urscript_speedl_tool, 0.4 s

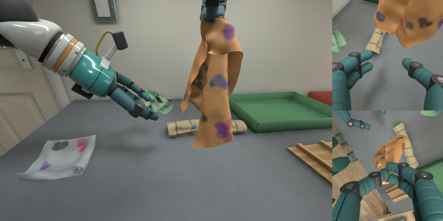R 74 -27 269, 1 100 0, 32 0 95, 0, tips 0 -6 142, 12 6 145, -12 6 145. L -43 143 265, 66 69 30, 39 3 -92, 50, tips 0 34 145, 12 -33 146, -12 -33 146. Base. Head 0 30. Camera 288, 0 50 87, 100 0 0

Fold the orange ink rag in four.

speedl(in_tool([0.001, -0.009, 0.011, 0.02, -0.04, 0.15]), a=5) # right
rq_move(255) # right
set_thumb([0.000, 0.000, 0.000]) # right
set_index([0.000, 0.000, 0.000]) # right
set_middle([0.000, 0.000, 0.000]) # right
speedl(in_tool([0.013, 0.000, 0.011, 0.04, 0.01, -0.03]), a=5) # left
rq_move(154) # left
set_thumb([0.000, 0.000, 0.000]) # left
set_index([0.000, 0.000, 0.000]) # left
set_middle([0.000, 0.000, 0.000]) # left
set_base([-0.001, 0.000, 0.000])
set_head([0.00, 0.00])
